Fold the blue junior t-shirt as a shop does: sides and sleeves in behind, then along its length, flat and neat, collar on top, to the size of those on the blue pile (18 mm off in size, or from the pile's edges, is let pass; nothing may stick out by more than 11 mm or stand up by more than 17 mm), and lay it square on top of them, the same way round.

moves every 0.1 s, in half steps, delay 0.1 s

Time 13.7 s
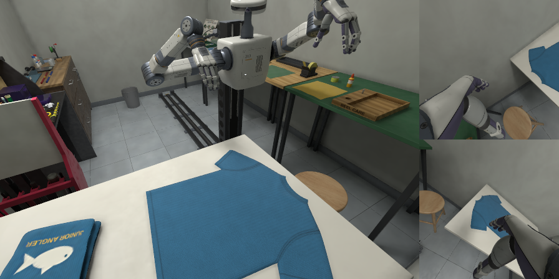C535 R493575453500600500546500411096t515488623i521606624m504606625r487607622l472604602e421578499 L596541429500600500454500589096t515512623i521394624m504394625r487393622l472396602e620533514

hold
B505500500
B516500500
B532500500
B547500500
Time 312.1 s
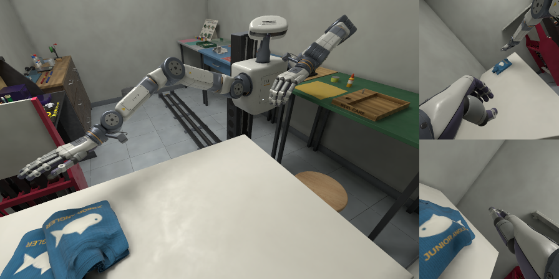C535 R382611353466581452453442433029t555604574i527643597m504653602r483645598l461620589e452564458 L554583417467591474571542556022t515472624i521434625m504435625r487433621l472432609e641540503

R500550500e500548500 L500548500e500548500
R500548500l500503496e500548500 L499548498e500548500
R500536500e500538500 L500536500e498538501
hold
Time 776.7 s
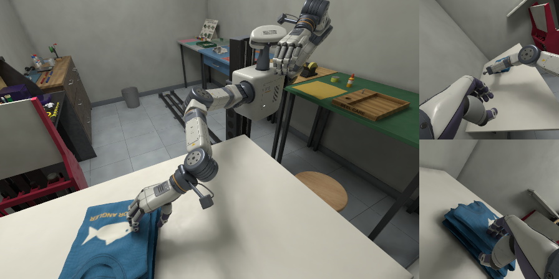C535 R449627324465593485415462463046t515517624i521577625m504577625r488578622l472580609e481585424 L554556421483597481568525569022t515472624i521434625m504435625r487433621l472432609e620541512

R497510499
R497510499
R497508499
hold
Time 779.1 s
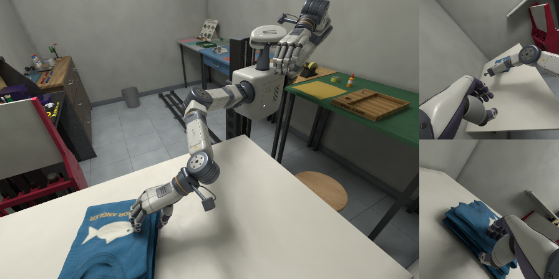C535 R449629324462591484416459464041t515518625i521574626m504575626r487576622l472577609e480585424 L555556421483597481568525569022t515472624i521434625m504435625r487433621l472432609e620541512

R502480499t499501500
R505474502
R514472501500496500500t500501499
R522472502502494499500m500501500
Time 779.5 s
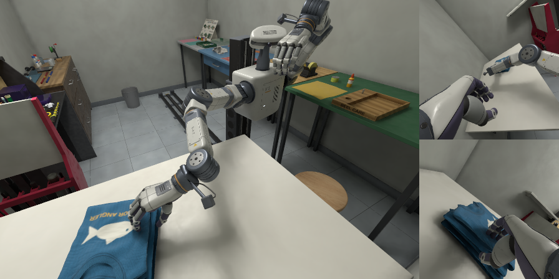C535 R449626325462591484416459464041t514519625i521574625m504574625r487575622l472577609e480584424 L554556421483597481568525569022t515472624i521434625m504435625r487433621l472432609e620541512

R524478502501490497500
R526482506501488497500
R526488510501486497500
R527492515502486499500
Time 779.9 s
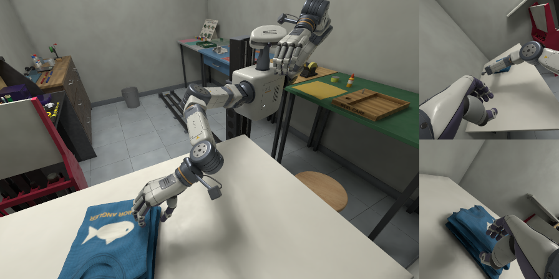C535 R454622325464592483418460459040t514519624i521574625m504575625r487575622l472577609e478582427 L554556421483597481568525569022t515472624i521434625m504435625r487433621l472432609e620541512

R528496517503486496500
R528496517503484496500
R528496517503484496500
R527498519501484497500
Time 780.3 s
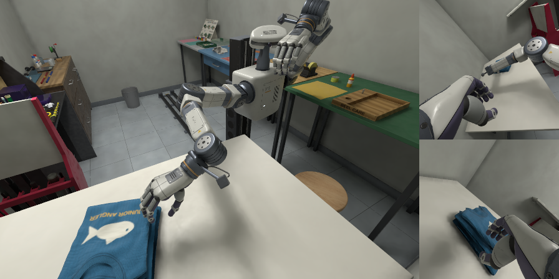C535 R459620328468593480422462451041t514519624i521574625m504575625r487575622l472577609e473582431 L554556421483597481568525569022t515472624i521434625m504435625r487433621l472432609e620541512

R525498520502486499500
R523498521503486496500
R521498521503486496500e473516522
R521500521503486496500
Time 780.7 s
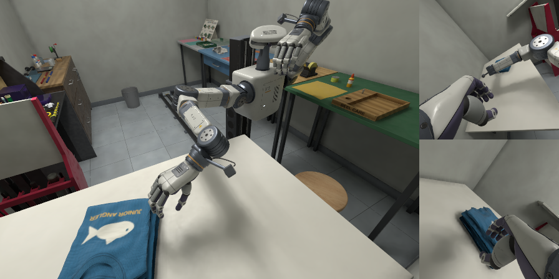C535 R464620331471593478426464443041t514519624i521574625m504575625r487575622l472577609e467585435 L554556421483597481568525569022t515472624i521434625m504435625r487433621l472432609e620541512

R518500520502488499500
R514500517502490499500
R510500510502492499500
hold
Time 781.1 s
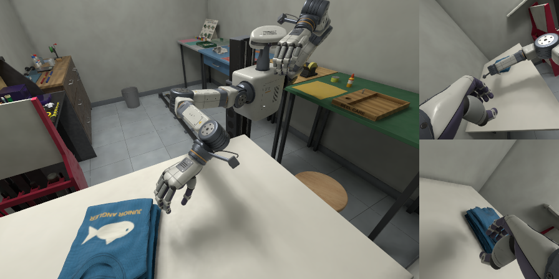C535 R468620335474594477431465437041t514519624i521574625m504575625r487575622l472577609e462589438 L554556421483597481568525569022t515472624i521434625m504435625r487433621l472432609e620541512

hold
hold
R498500501t501500500
Rt516507501i501512501m500504502r500501500
Rt540526494i502534496m500523504r500512501l499504499
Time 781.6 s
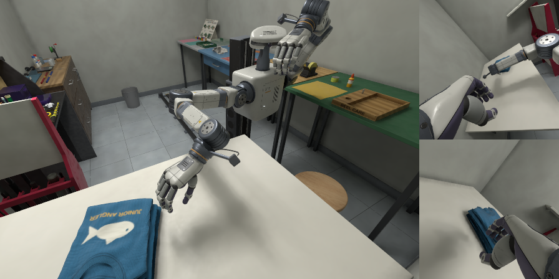C535 R468620336475594477432466435041t515519624i521574625m504575625r487575622l472577609e462590438 L554556421483597481568525569022t515472624i521434625m504435625r487433621l472432609e620541512

Rt551547478i504556482m500546498r498529500l495517496
Rt538562461i505552475m500562484r496557485l492529490
Rt504563454i504534478m501549480r496553480l491536482
Rt489542468r497538478l493527483
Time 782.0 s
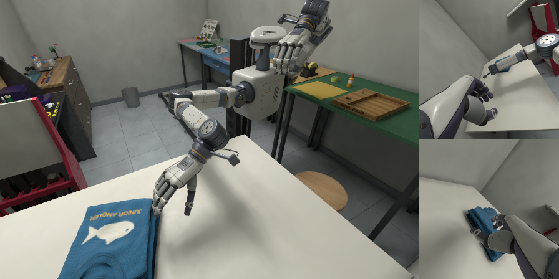C535 R468620336475594477432466435047t568561606i525627612m504619625r485605621l467593606e462590439 L554556421483597481568525569022t515472624i521434625m504435625r487433621l472432609e620541512

Rt487521485i501507493m500511491
Rt494507494m500509492r500506493l498507493
R502502499t496503498m500507493r500503496l499504495
R510506501499500498500t497501500r500502498
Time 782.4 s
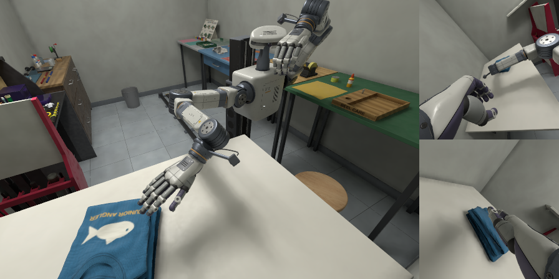C535 R468620336475594477432466435028t558603574i527643598m504649607r482643600l461620589e462590439 L554556421483597481568525569022t515472624i521434625m504435625r487433621l472432609e620541512

R520514503
R530520504497498499500
R531524503497496499500
R531524503
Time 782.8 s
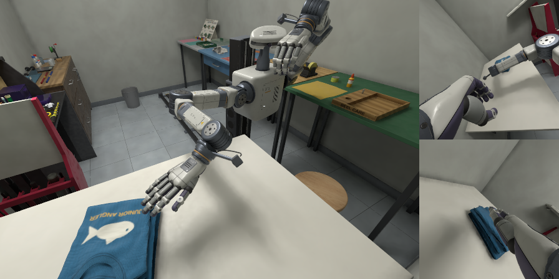C535 R471622336475594476432466435030t555604574i527643597m504653602r482645597l460623585e462590438 L554556421483597481568525569022t515472624i521434625m504435625r487433621l472432609e620541512

R531528503498496497500
R531530501498496497500
R530532500498494497500
R525532500
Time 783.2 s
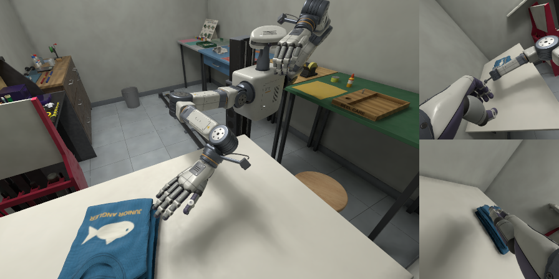C535 R478628336478594474433466434030t555604574i527643597m505653602r482645598l460623585e462593437 L554556421483597481568525569022t515472624i521434625m504435625r487433621l472432609e620541512

R523534501498494497500
R521534500498494497500
R518536499498494497500
R512534498496494497500
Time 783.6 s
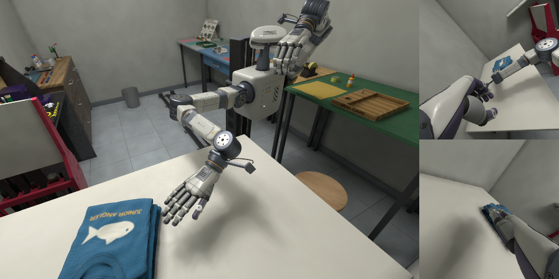C535 R482633336480594472435466432030t555604574i527643597m505653602r482645598l460623585e461596437 L554556421483597481568525569022t515472624i521434625m504435625r487433621l472432609e620541512

R508534498496494497500e494526501
R504534500496494497500e493518504
R503534501498494497500
R499534498498494497500
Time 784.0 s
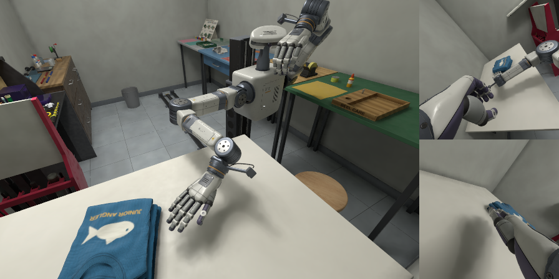C535 R484640336482594470437466431030t555604574i527643597m505653602r482645598l460623585e460600437 L554556421483597481568525569022t515472624i521434625m504435625r487433621l472432609e620541512

R494532497498494497500
R486530496498494497500
R481528495498494497500
R480524493496494497500
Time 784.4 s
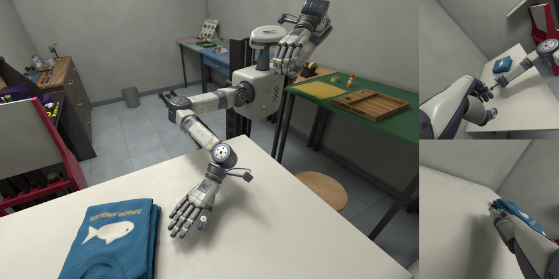C535 R483646335486594468439466428030t555604574i527643597m505653602r482645598l460623585e460598438 L554556421483597481568525569022t515472624i521434625m504435625r487433621l472432609e620541512

R480524493498496497500
R480520493498496497500
R481516495499496498500
R486510496
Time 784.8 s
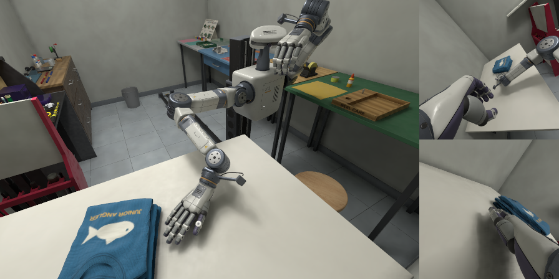C535 R479650334489593466440467427030t555604574i527643597m505653602r482645598l460623585e459595440 L554556421483597481568525569022t515472624i521434625m504435625r487433621l472432609e620541512

hold
hold
hold
R497500499
R496500500
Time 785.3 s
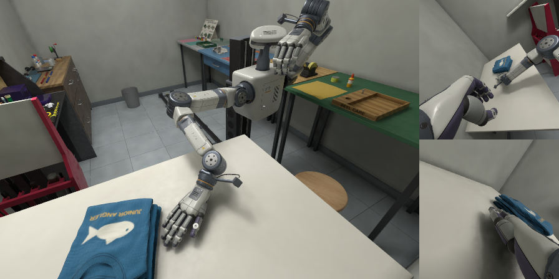C535 R478651334489593466441466426030t555604574i527643597m505653602r482645598l460623585e459594440 L554556421483597481568525569022t515472624i521434625m504435625r487433621l472432609e620541512

R493500499
R493500499
R493500499r500499501
R493500499
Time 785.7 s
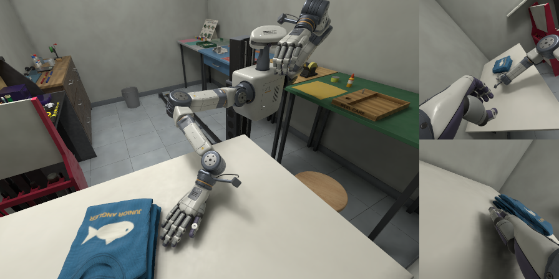C535 R477651333489593466441466426030t555604574i527643597m505653602r483645598l460623585e459594440 L554556421483597481568525569022t515472624i521434625m504435625r487433621l472432609e620541512

R490500499r499499500
R489500497499498498500r499501498
R486500496
R485500497r499501498
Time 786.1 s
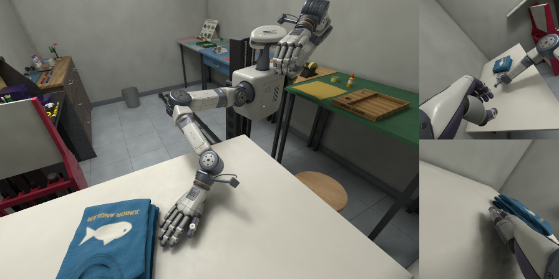C535 R475651333489593466442466426030t555604574i527643597m505653602r483644599l460623585e459593441 L554556421483597481568525569022t515472624i521434625m504435625r487433621l472432609e620541512

R483500498
R483500498r498500500
R482500496500498500500
R482500496
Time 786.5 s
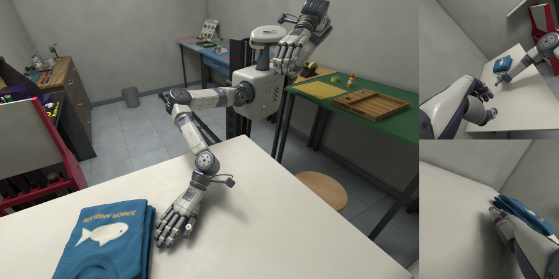C535 R472651333490593465442466426030t555604574i527643597m505653602r483644597l460623585e459591441 L554556421483597481568525569022t515472624i521434625m504435625r487433621l472432609e620541512

R482500496r499500500
R483500498
R483500498r499501500
R483502498500498500500
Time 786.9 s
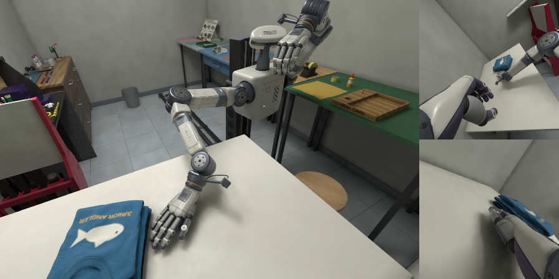C535 R469651332490593465443466425030t555604574i527643597m505653602r482644598l460623585e459590442 L554556421483597481568525569022t515472624i521434625m504435625r487433621l472432609e620541512

R482500496r499502498
R484500495
R482500496
R485500497
